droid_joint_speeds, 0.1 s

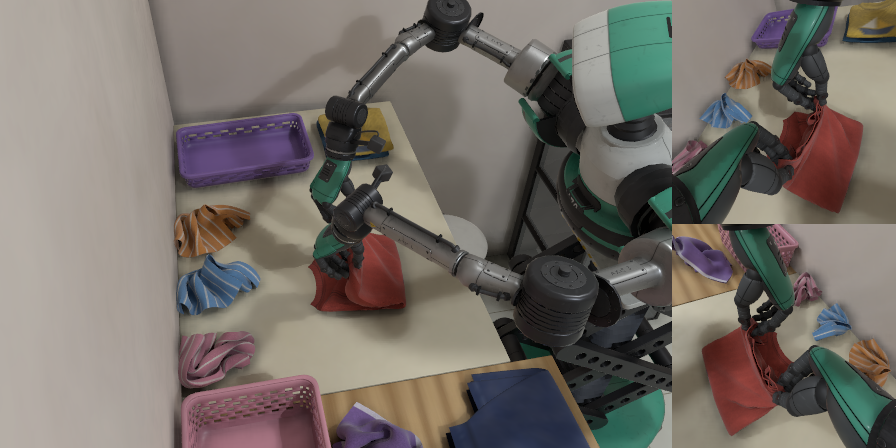R joints 129 47 -118 96 112 -57 19, 549 -138 868, -37 6 -93, 83 46 -30, 0, tips 15 36 126, 20 53 126, 4 51 126, -13 47 122, -28 49 109. L joints 113 22 -99 77 107 -65 13, 564 -18 868, -37 5 -93, -67 68 31, 0, tips 16 -40 123, 21 -56 125, 4 -55 125, -13 -51 121, -27 -53 109. Torso joints 149. Base. Camera 756 791 1772, -14 -71 -69, -98 19 0

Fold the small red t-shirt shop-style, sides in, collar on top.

[-0.28, -0.19, 0.09, -0.49, 0.28, -0.17, -0.31, 1.00, 0.000, 0.000, 0.000, 0.000, 0.000, 0.000, 0.000, 0.000, 0.000, 0.000, 0.000, 0.000, 0.000, 0.000, 0.000, -0.15, -0.28, 0.02, -0.54, 0.11, -0.19, -0.26, 1.00, 0.000, 0.000, 0.000, 0.000, 0.000, 0.000, 0.000, 0.000, 0.000, 0.000, 0.000, 0.000, 0.000, 0.000, 0.000, 0.000, 0.000, 0.000, 0.00]
